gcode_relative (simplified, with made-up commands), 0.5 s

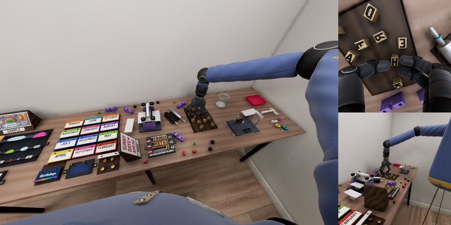R 788 -94 40, 0 -1 -100, 2 100 -1, 18, tips 0 -21 158, 15 20 160, -15 20 160. Base. Camera 136 9 756, 66 12 -75, 18 -98 0

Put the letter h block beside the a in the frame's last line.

G91 G1 X0.2 Y0.2 Z-11.5 A0.0 B0.0 C0.0 S18.0
